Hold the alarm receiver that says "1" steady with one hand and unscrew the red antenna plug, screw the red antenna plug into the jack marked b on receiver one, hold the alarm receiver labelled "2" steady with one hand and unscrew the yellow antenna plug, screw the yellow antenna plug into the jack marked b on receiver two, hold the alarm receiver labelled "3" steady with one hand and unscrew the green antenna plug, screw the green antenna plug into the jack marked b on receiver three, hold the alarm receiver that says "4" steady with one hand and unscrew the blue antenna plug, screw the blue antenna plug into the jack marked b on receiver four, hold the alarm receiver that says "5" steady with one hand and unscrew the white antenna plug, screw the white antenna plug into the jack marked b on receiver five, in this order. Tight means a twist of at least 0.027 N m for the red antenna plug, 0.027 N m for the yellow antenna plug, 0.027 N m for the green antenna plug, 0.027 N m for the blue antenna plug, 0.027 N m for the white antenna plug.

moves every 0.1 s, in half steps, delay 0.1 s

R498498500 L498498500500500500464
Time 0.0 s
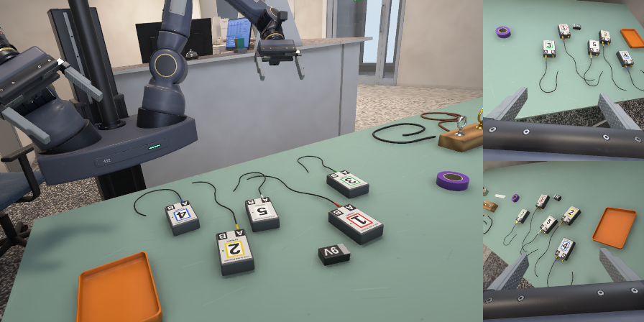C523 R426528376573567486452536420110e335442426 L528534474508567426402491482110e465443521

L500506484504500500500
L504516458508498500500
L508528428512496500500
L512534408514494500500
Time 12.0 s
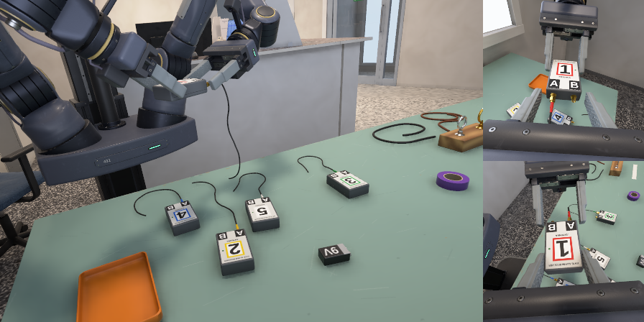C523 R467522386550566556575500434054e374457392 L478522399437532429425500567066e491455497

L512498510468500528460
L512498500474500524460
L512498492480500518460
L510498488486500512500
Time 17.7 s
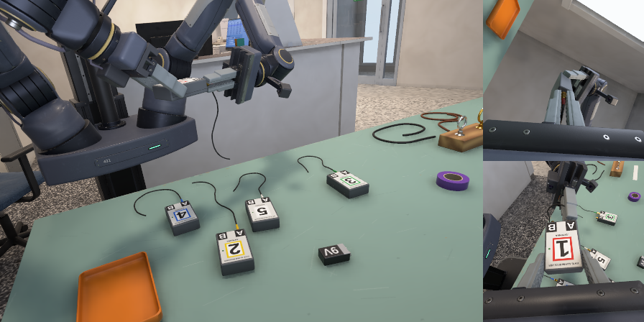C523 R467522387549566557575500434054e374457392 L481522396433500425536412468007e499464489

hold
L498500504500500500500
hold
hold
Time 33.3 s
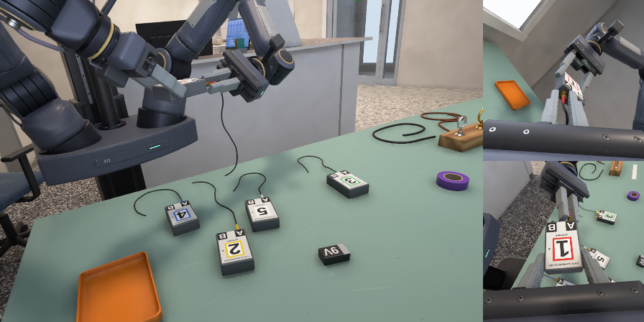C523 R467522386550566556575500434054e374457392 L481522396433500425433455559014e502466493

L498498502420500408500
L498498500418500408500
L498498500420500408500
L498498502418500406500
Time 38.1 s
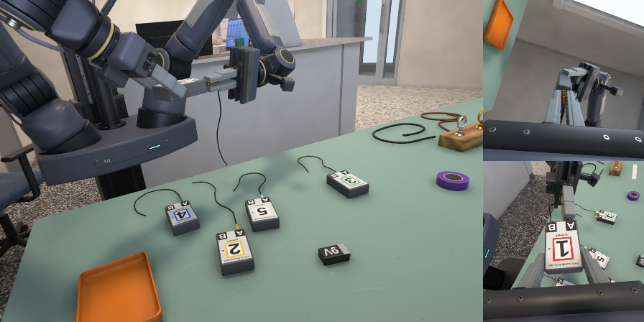C523 R467522386550566556575500434054e374457392 L482522397433500425527407476007e499463489

L498498502512500514500
hold
hold
hold
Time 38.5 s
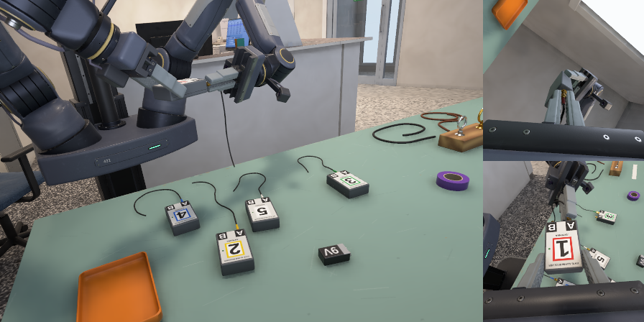C523 R467522386550566556575500434054e374457392 L482522397433500425537414466007e499463489

L502500504
L502500506
L498498512
L490498516
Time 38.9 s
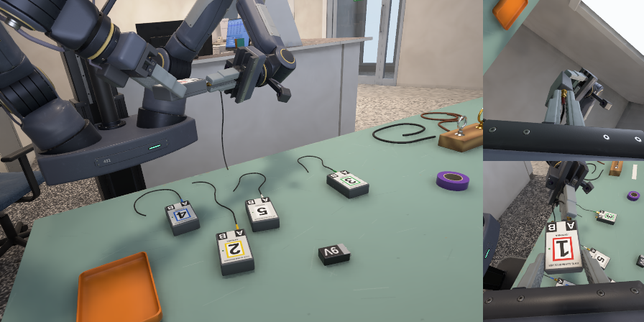C523 R467522386550566556575500434054e374457392 L482522398433500425537413467007e499463490

L480498522
L474500524
L476498520
L480498512500500500500
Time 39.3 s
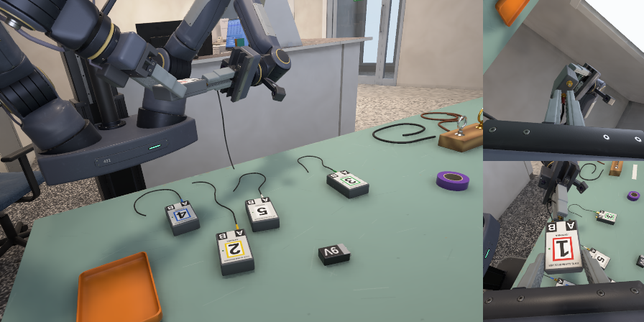C523 R467522386550566556575500434054e374457392 L478522402434500425537413467007e497461492

L486498504
L490498500
L494498498
hold
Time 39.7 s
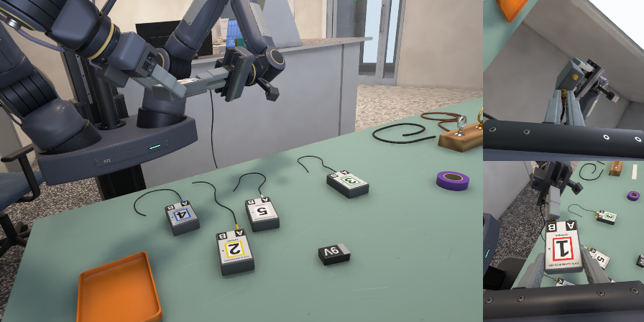C523 R467522386550566556575500434054e374457392 L476522403434500425538414467007e497461492

hold
hold
hold
L498500500
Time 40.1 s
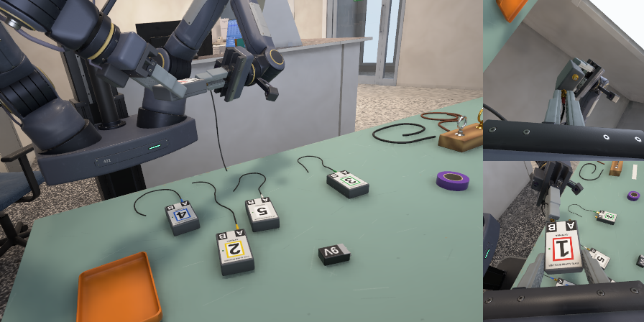C523 R467522386550566556575500434054e374457392 L476522402434500425538414467007e497461492

L496500498
L494498496
L492498496
L492500496
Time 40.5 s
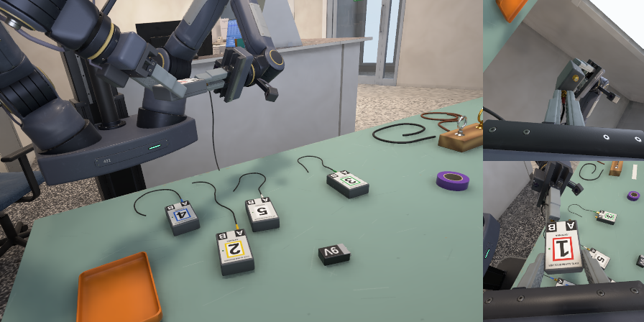C523 R467522386550566556575500434054e374457392 L475522402434500425537414467007e497461492

hold
hold
hold
L496498500496500494500
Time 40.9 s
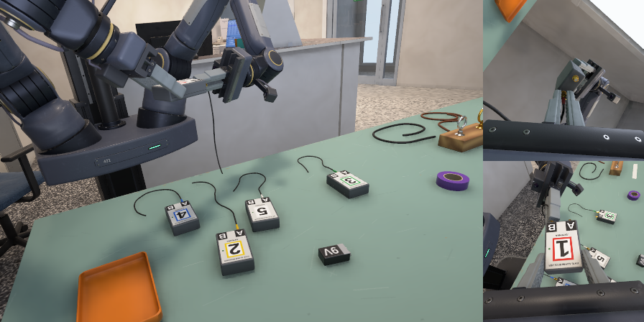C523 R467522386549567556575500434054e374457392 L475522401434500425538414467007e497461492

L496498500468500462500
L496498500438500428500
L498498500420500410500
L498498500418500408500
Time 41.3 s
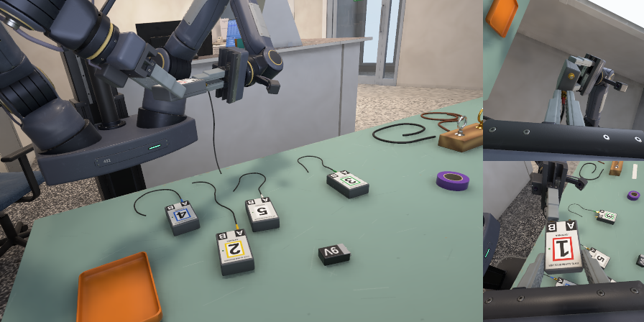C523 R466522386549567556575500434054e374457392 L475522401434500425505400495007e498461493

L496498500420500408500
L496498500418500406500
L496498500420500408500
L496498500418500406500
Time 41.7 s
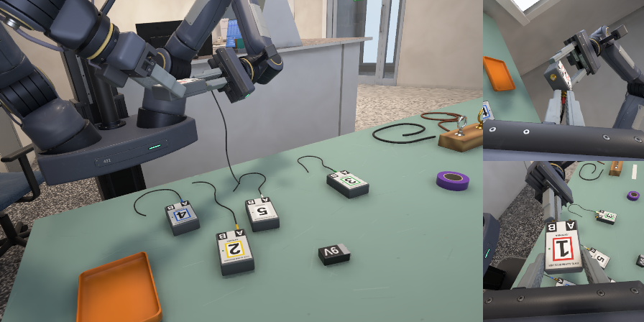C523 R467522386550566556575500434054e374457392 L475522401434500425445432549007e499462495

L498498502420500408500
L498500502418502406500
L496500502420502408500
L496498500418500406500
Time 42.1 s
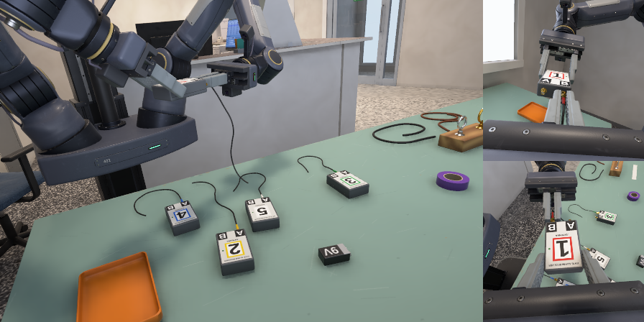C523 R467522386549566556575500434054e374457392 L475522401434500425426515566007e501464496

L496498500418500408500
L498498502420500408500
L498498502420500408500
L498498502420500408500
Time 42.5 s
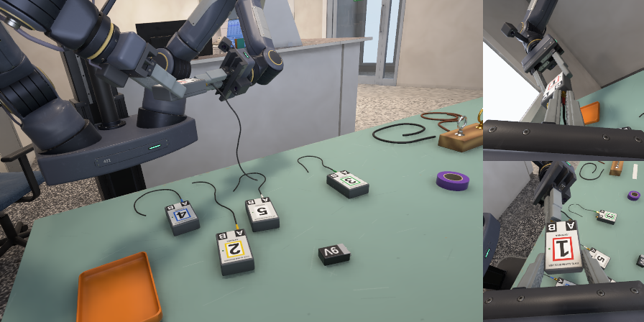C523 R467522386549566556575500434054e374457392 L475522401434500425462587533007e502465499

L498498502418500406500
L498498502420502406500
L498498502420502408500
L498500502418500406500
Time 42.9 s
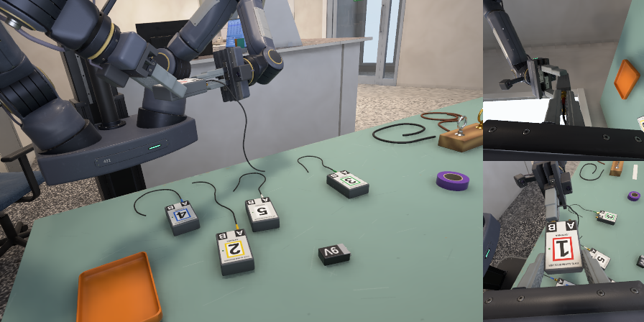C523 R467522386549566556575500434054e374457392 L475522402434500425528593476007e504467501

L498500502420500408500
L500498504422500410500
L500498504428500418500
L498498504442500434500
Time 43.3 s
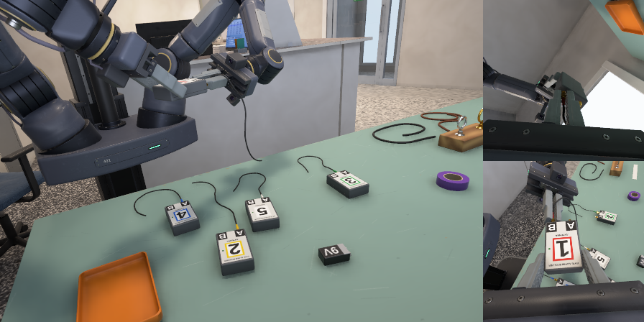C523 R467522386549566556575500434054e374457392 L475522402434500425571531437007e506470505

L498498502468500462500
hold
L500500502498500498500
hold
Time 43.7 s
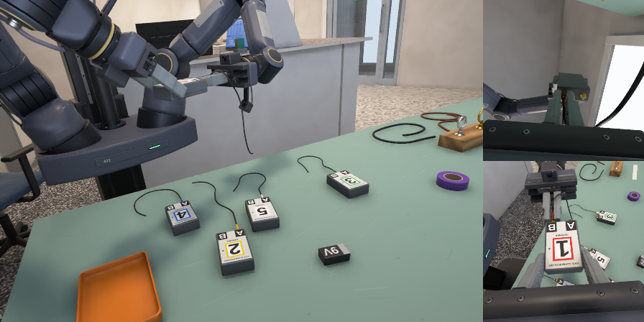C523 R467522386550566556575500434054e374457392 L475522402434500425575500434007e507471505

hold
hold
L498498502500500500510
L498498502500500500507
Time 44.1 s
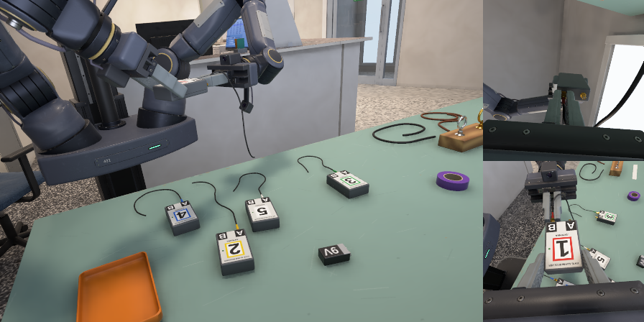C523 R467522386549566556575500434054e374457392 L475522402434500425575500434007e507471505

hold
hold
hold
hold
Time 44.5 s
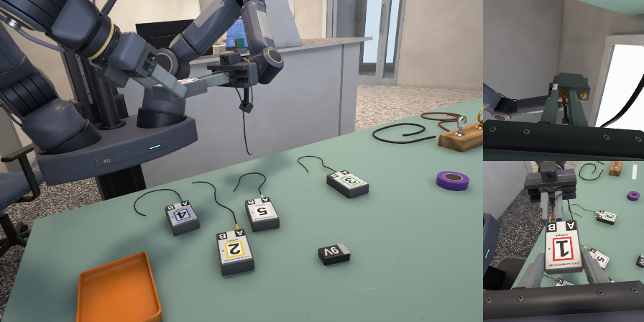C523 R467522386550566556575500433054e374457392 L475522402434500425575500434014e507471506

L498498502510500512500
L498498502540500544500
L498498502566500576500
L498498500578500590500
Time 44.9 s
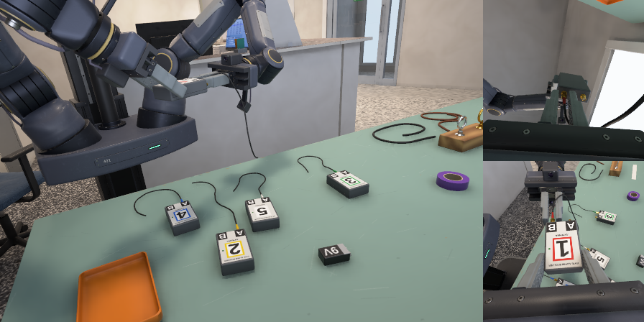C523 R467522386550566556575500433054e374457392 L475522402434500425572529437014e506469504

L498500500580500592500
L498498500580500592500
L496498500580500592500
L496498502580500592500
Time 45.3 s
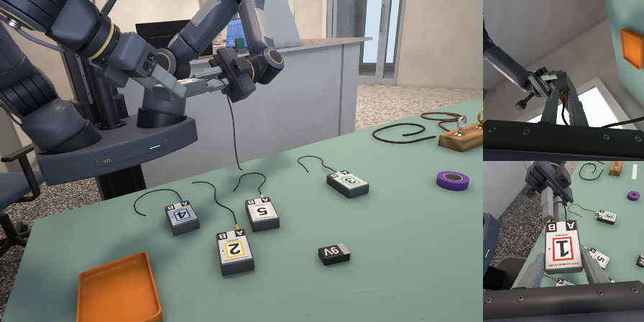C523 R467522386550566556575500434054e374457392 L476522402434500425529592474014e504467501

L498500502582500594500
L498498500582500594500
L498498500580500592500
L498498500580500592500
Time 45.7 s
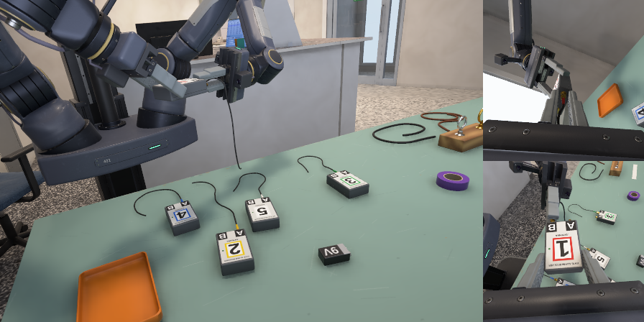C523 R467522386550566556575500434054e374457392 L475522402434500425464588532014e502465499

L498500502582500594500
L496498500582500594500
L496498500582500594500
L498498502580500592500
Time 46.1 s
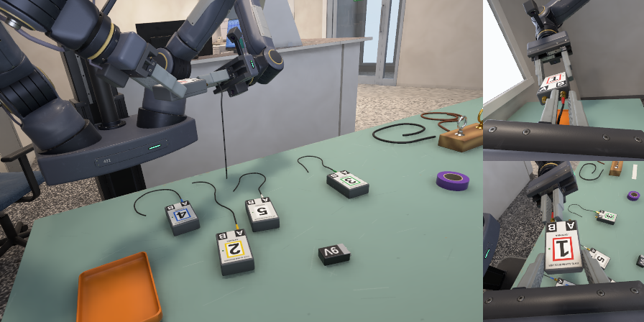C523 R467522386550566556575500434054e374457392 L475522402434500425426517565014e500463496

L498500502580500592500
L498500500582500592500
L498498500580500590500
L498498502580500592500
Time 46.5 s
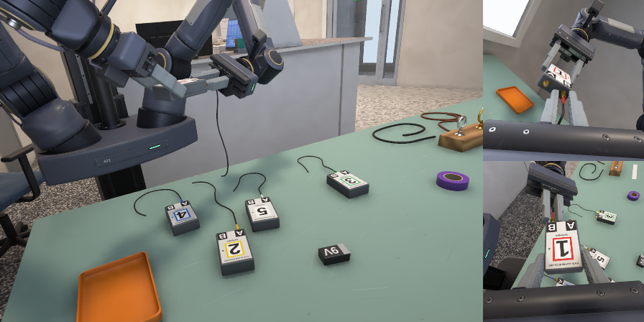C523 R467522386549566556575500434054e374457392 L475522402433500425444434550014e498462494

L498498502580500592500
L498498500580500592500
L498498500578500588500
L496500502570500578500
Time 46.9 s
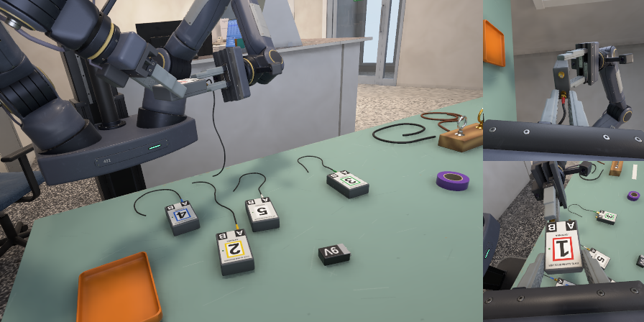C523 R467522386550566556575500434054e374457392 L475522402433500425503400497014e497461492

L498498502554500560486
L498498500528500532500
L498498500510500512500
hold
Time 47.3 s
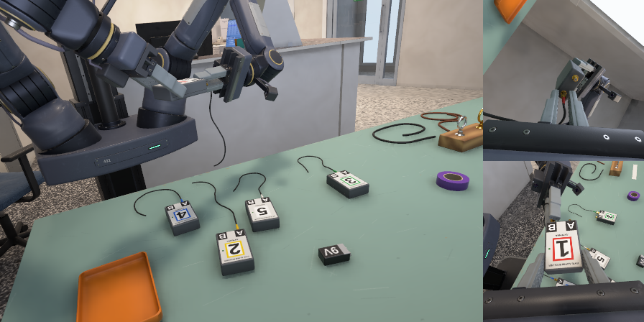C523 R467522386550566556575500434054e374457392 L475522402433500425537414467014e496461491

hold
hold
hold
hold
